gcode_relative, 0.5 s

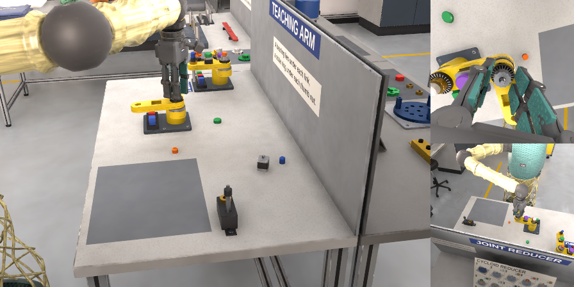R 726 63 166, 0 1 -100, -49 -87 -1, 34. Base. Camera 699 -1199 652, 9 88 -47, 99 -12 -2

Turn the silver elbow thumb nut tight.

G91 G1 X-0.5 Y0.7 Z0.1 A0.0 B-0.3 C56.4 S33.9
